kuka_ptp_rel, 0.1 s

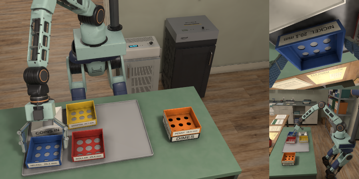R joints 38 46 15 91 5 17 -28, 657 -264 28, 50 -5 -87, 11 99 1, 138. Torso joints 349. Base. Camera 1360 -93 864, -75 18 -64, 23 97 1

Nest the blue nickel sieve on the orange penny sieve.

PTP_REL {A1 0.04, A2 0.12, A3 0.04, A4 -0.22, A5 -0.05, A6 0.24, A7 -0.08}
